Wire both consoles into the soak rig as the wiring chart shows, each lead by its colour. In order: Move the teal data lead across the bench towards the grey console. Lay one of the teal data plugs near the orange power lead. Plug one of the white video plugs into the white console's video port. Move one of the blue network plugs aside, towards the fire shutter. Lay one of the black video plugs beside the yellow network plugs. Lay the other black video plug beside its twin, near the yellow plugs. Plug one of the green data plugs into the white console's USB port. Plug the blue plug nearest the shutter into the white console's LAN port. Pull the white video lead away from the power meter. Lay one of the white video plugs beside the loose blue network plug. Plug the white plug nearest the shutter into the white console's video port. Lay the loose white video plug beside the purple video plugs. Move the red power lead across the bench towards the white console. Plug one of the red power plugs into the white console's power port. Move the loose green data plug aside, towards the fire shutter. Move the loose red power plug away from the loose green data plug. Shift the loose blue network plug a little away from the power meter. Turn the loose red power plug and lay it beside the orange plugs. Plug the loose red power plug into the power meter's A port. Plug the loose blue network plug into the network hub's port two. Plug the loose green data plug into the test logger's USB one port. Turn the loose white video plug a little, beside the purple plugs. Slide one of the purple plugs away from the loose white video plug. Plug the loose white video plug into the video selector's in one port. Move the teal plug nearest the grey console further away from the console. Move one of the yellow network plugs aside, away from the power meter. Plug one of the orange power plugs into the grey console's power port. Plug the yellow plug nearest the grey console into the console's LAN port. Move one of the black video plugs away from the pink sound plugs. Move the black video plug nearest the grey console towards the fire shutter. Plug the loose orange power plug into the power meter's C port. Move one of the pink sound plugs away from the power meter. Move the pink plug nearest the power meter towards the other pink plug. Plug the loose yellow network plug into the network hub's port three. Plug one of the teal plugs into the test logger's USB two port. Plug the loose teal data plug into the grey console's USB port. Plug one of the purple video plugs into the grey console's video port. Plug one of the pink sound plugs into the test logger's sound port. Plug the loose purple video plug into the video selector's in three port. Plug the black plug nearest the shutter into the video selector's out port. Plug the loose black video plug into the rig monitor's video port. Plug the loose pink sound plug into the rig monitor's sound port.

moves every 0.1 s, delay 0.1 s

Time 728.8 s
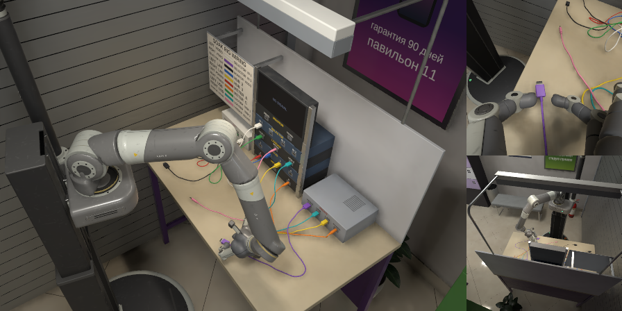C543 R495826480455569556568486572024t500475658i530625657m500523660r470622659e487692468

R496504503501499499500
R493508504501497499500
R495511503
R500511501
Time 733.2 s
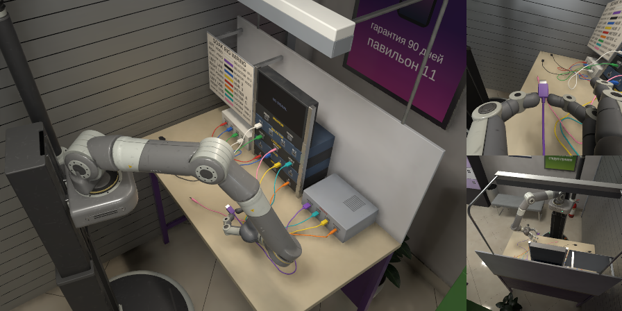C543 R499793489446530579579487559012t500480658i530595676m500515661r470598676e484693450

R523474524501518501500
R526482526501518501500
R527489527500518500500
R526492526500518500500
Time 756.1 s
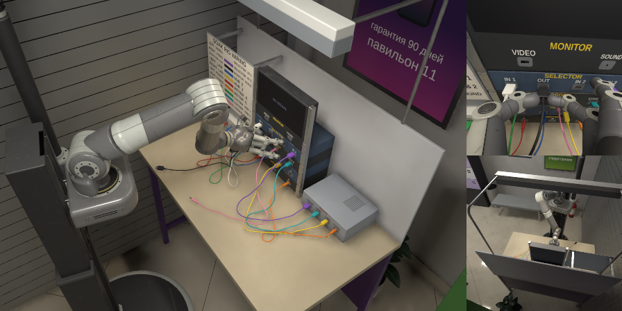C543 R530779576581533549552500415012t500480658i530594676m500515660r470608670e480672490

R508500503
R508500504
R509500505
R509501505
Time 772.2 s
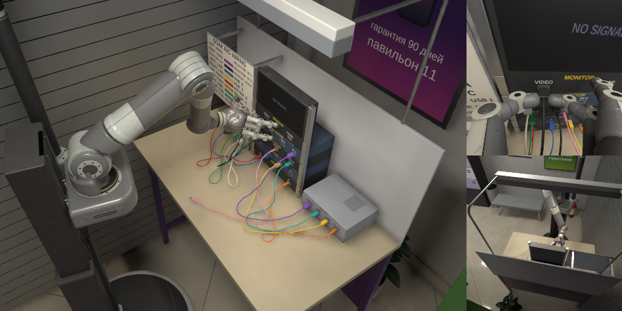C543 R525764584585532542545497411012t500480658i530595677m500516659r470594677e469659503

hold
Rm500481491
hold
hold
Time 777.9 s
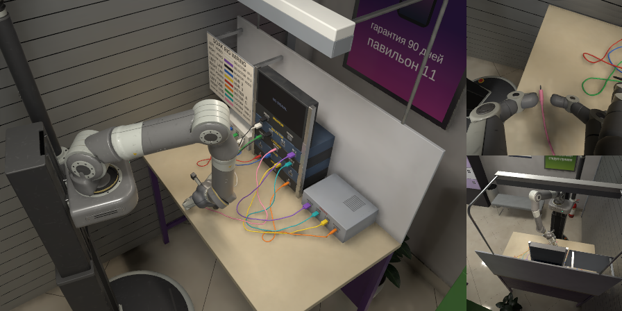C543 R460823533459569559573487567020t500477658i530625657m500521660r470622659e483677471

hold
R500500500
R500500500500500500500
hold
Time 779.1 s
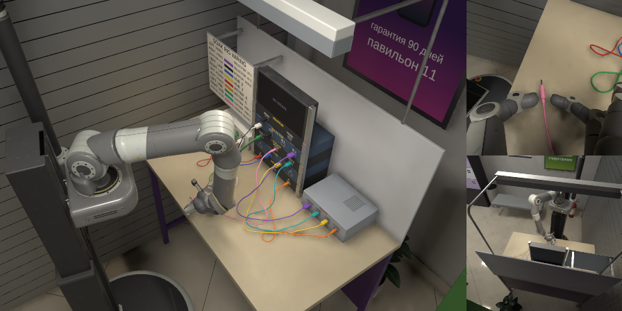C543 R459832534459569559573487567020t500478657i530625657m500521660r470622659e486687472

Rr500502498
Rt500499501
Rr500503497
Rt500503501m500496500
R501501500m500495500r500502498
Rt500504501m500495500
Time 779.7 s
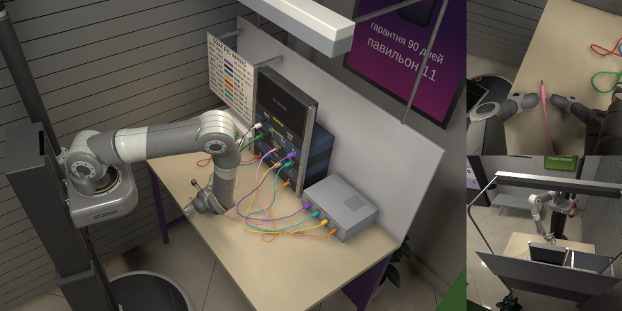C543 R459832534459570559573487567018t500478657i530625657m500520660r470623659e486687472

Rt500503501m500495500
Rt500503501m500495500
Rt500503500m500495500
Rt500503500m500495500
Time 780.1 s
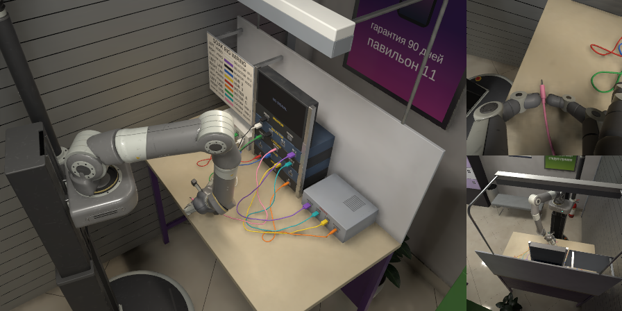C543 R460832533459570559573487567008t500483658i530625657m500514660r470622659e486687472

Rt500504500m500495500
Rt500504500m500496500
Rt500500499i500499501m500497498r500502498
Rt500501498i500494505m500494495r500498501
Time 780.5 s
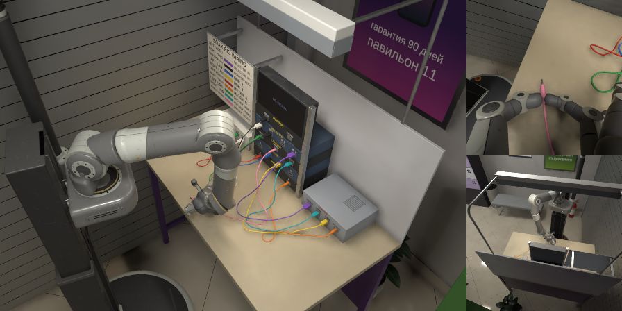C543 R460832533459570559573487567002t500485658i530625657m500511662r470622660e486687472

Ri500493506r500495504
Rt500503499i500493506m500493497r500493506
Ri500492506r500493505
Rt500505498i500492506m500494497r500494505
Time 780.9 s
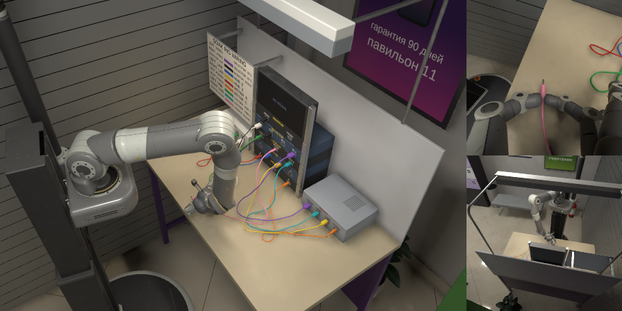C543 R460832534460570559573486566002t500484658i530619662m500510660r470619662e486687471

R499500500t500507497i500493505m500490494
R500499500t500510495i500493505m500485491r500492506
R500497500i500494504
R500494500i500495503m500484490r500492506
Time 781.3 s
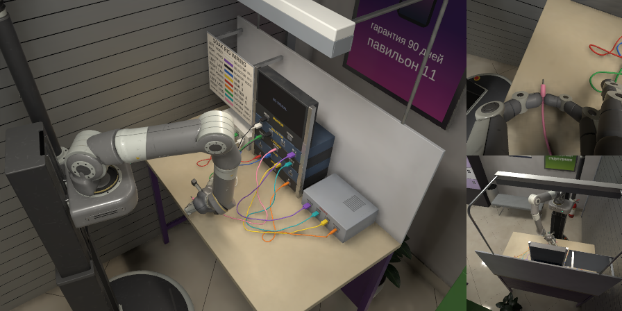C543 R460831534460570559573486566002t500484658i530610669m500510661r470617664e486687471

R499486500501500503500r500493505
R500477500504500504500i500497502m500485491r500495503e496488493
R502473500508500507500t500508496i500496502m500488493e497493486
R502472499511500510500t500509495m500486492r500497502e499501484
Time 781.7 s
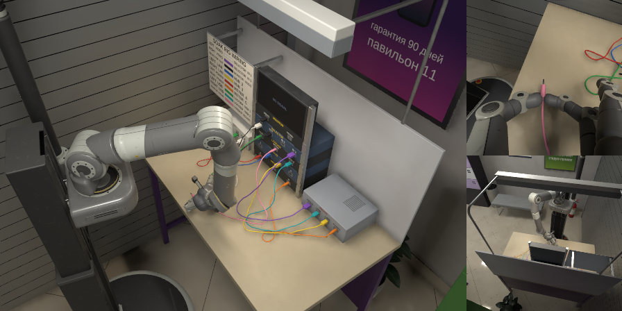C543 R460825534458567561574486566002t500484659i530604672m500510661r470608670e485682470

R504469499511500511500t500510494i500498501m500485491r500495503e498500483
R504464500511500511500i500498501m500484490
R506458501509501507500i500498501r500498501
R508452503505503504500r500498501
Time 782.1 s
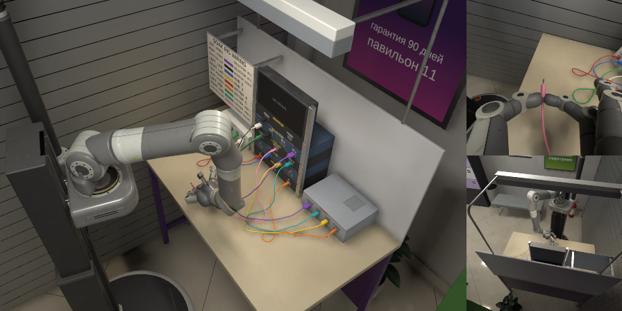C543 R461811534449550570576487564002t500485659i530601674m500510661r470603673e483681463

R512450504502507502500e481462488
R516451505501511501500e478461485
R522456507501514501500i500498500r500498501e478465486
R527463509501517501500e479472487
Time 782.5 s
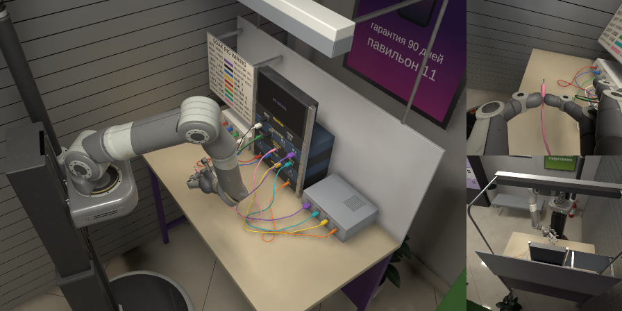C543 R467789536456546577582487555002t500485659i530599675m500510661r470602674e475664459

R533472511501518501500i500498501e484481489
R538481512501518500500i500497501r500499500e490489491
R538487511501518500500
R536490511501519500500r500498501
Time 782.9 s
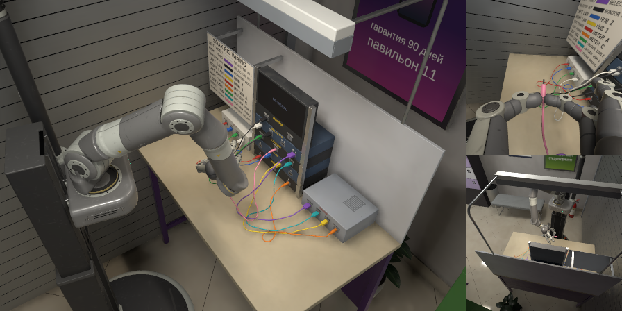C543 R481776540476545586594488532002t500485659i530596676m500510661r470600674e468654455

R533491510500519500500r500497501
R530491508500519500500
R527492507501519500500
R523492505501519500500r500498501
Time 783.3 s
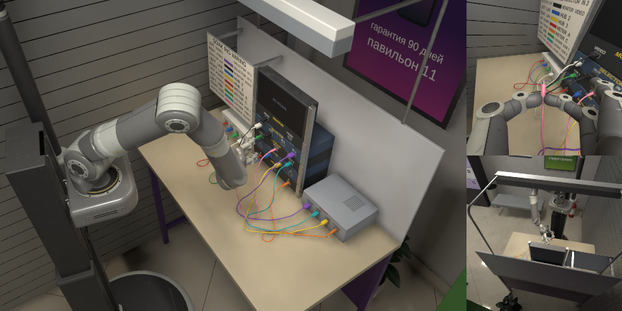C543 R497772545501545589599488505002t500484659i530594676m500510661r470597675e465652453

R520492504500519500500
R517493503500519500500
R515493502499519500500
R514493500499519500500
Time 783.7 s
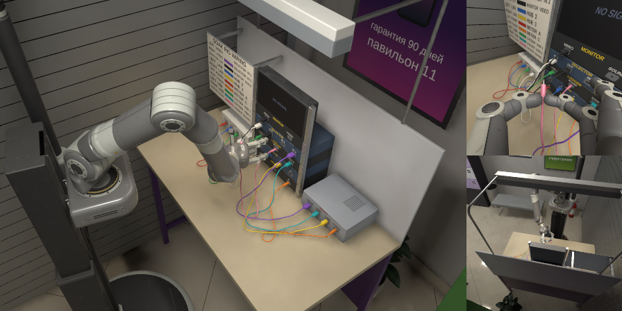C543 R506768547525545586597489477002t500484659i530594676m500510661r470595676e463649451

R512492499498518500500
R511492498496518501500
R510492497496518502500
R509491497496518502500
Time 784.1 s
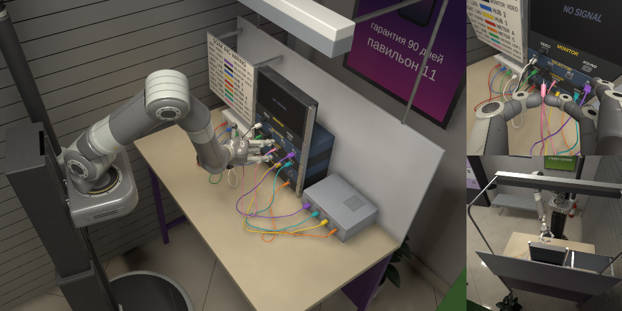C543 R513765546547548574587489452002t500484659i530594676m500510661r470595676e458643457

R508490495496519502500
R508490494497519502500
R510492496497518502500
R514495498496518503500
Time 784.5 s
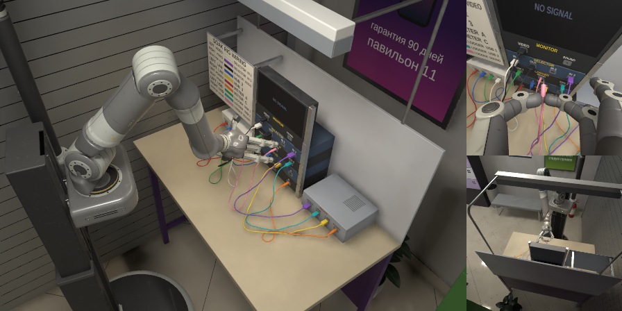C543 R517761544563553557571489431002t500484659i530594676m500509661r470595676e451635469

R522498502495517505500t500510493m500485491
R529502507495515507500
R535506511494510508500
R539509514494505508500
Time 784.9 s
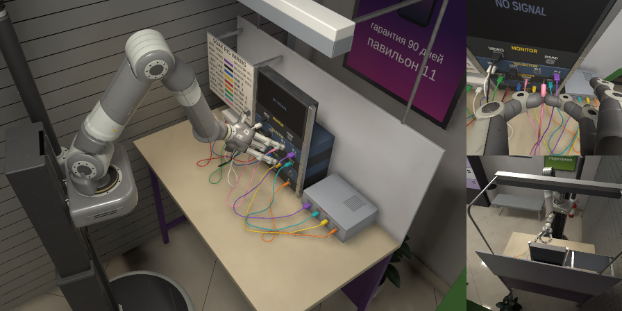C543 R526760544570561537553490416002t500485659i530594676m500510661r470595676e447632481

R534510514496501506500
R526509511498500503500
R514505506
R504501502
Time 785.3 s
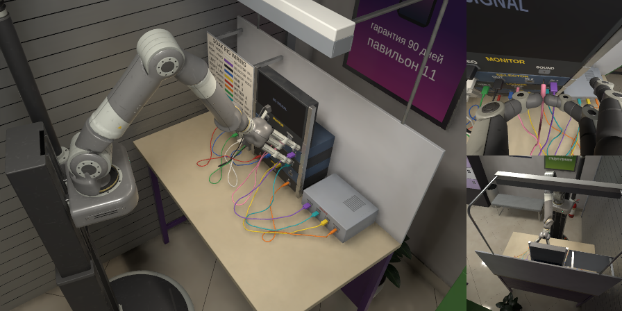C543 R541764549566569531551489415002t500485659i530594676m500510661r470595676e452637490

Rm500486492
Rt500507495m500490494r500499500
Rt500505496m500493496
hold
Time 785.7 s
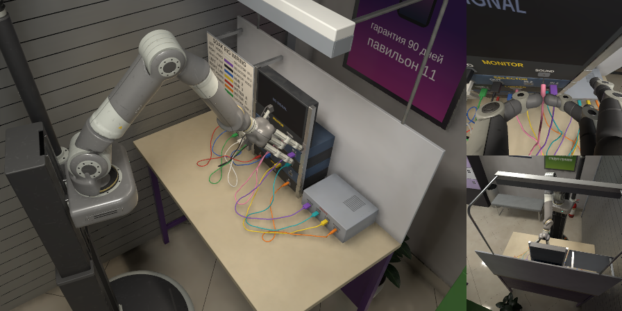C543 R542765550566569530551489415002t500485659i530594676m500510661r470594677e453637491

hold
R500500500
hold
R501501500498502501500
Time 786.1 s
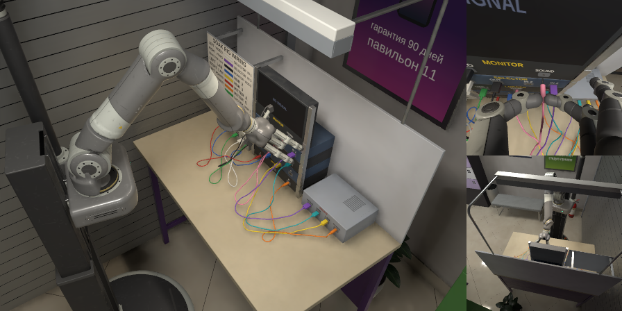C543 R542765550566569530551489415002t500485658i530594676m500510661r470594677e453637491

R503501501495505502500
R504500503495505502500t500506497m500491495r500501500
R504499504t500507496m500489494
R503499501t500506497m500491495
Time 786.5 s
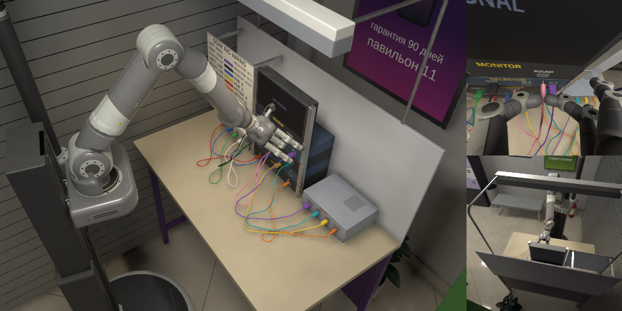C543 R543765551566572524547486413002t500485658i530594676m500510661r470594676e450637499

R501500498t500505497
R499500499
hold
hold
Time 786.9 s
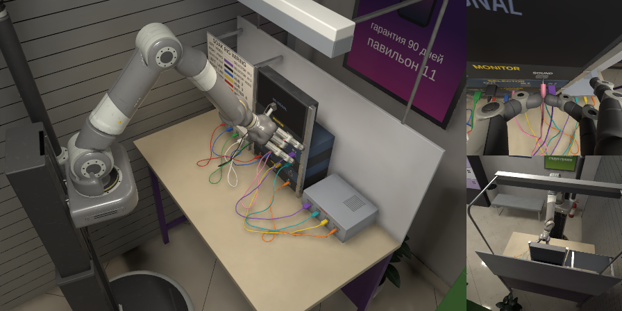C543 R544765551566572523546486413002t500485658i530594676m500510661r470595676e449637500

hold
R500503499498500504500
R500504500497500506500
R501501502498500504500m500490494
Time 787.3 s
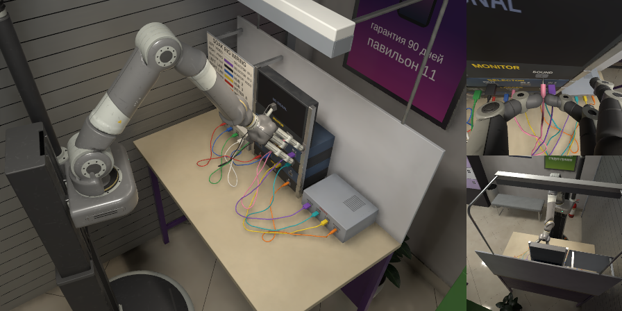C543 R544766550564574522547486413002t500485658i530594676m500510661r470595676e449637502

Rm500491495
hold
hold
hold
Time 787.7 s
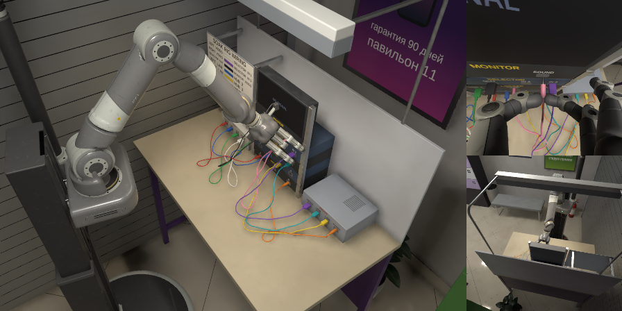C543 R544766550561576521547486413002t500485658i530594676m500510661r470595676e447637506

R499501501
R500501501
R501501501
R502500501
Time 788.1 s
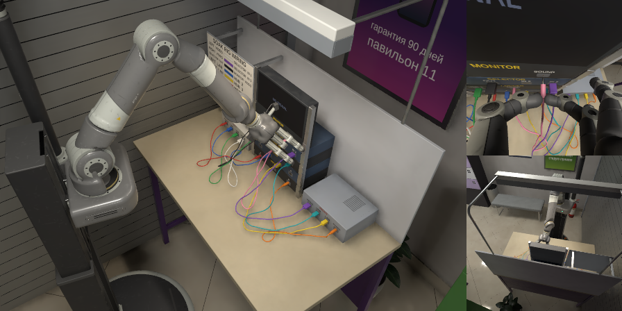C543 R544767551561576521547486413002t500485658i530594676m500510661r470595676e447637506

R502500501
R502500501
R502500501
hold
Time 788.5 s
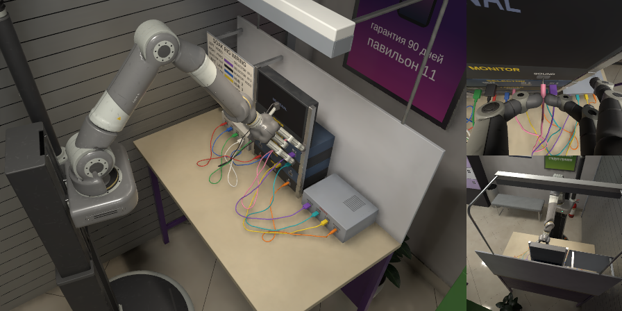C543 R545767551561576521547486413002t500485658i530594676m500510661r470595676e447638507

R501499501
R501498501
R501497501
R501497501
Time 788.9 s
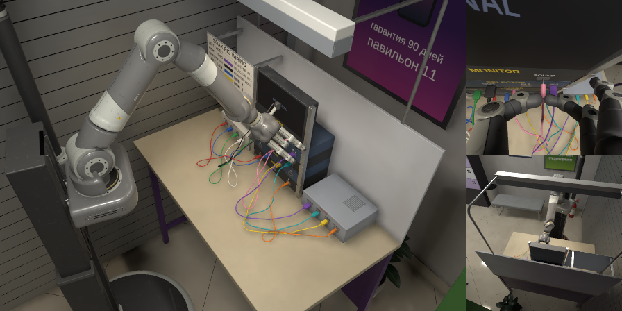C543 R545766552561576521547486413002t500485658i530594676m500510661r470595676e447638508

R501497501t500506497m500489493
R501497501m500488492
Rt500508496m500486491
Rm500485490
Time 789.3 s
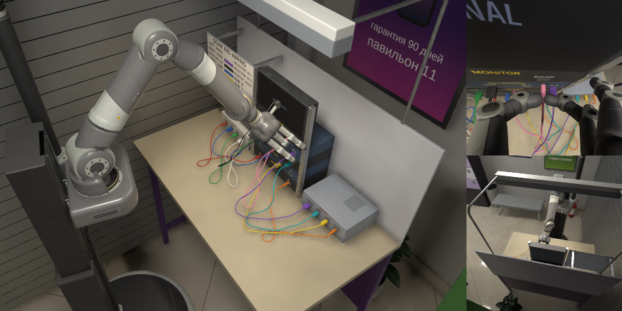C543 R545765552561576521547486413002t500485658i530594676m500510661r470595676e446637508

Rt500510495m500484490
Rt500510494m500483489
hold
R501501499501499498500
R501501499503497495500
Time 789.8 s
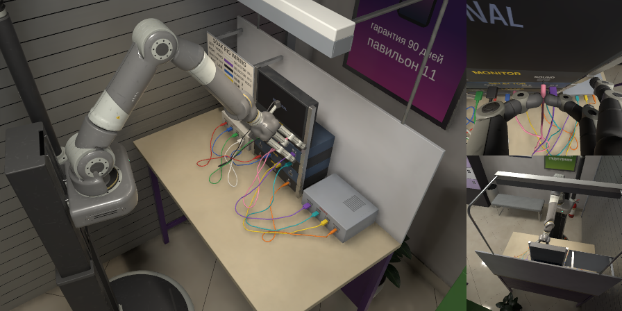C543 R545765552561576521547486413002t500485658i530594676m500510661r470595676e446637508

R501500498504497494500
R501499498505497493500
R500500500506497491500
R500500500507498489500e518510476
